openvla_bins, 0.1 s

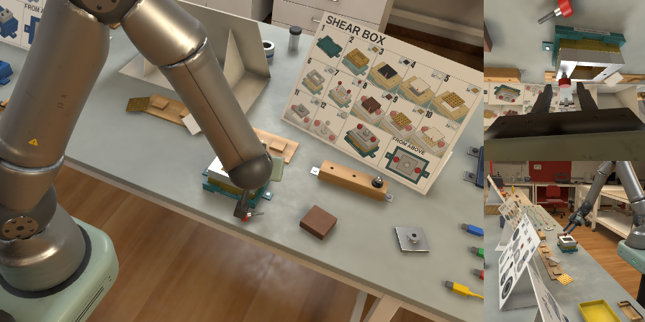R 35 7 959, 10 -2 99, -98 -16 10, 44. Base. Camera 802, 5 -69 -73

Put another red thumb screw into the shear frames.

128 120 111 128 129 125 101 128 128 128
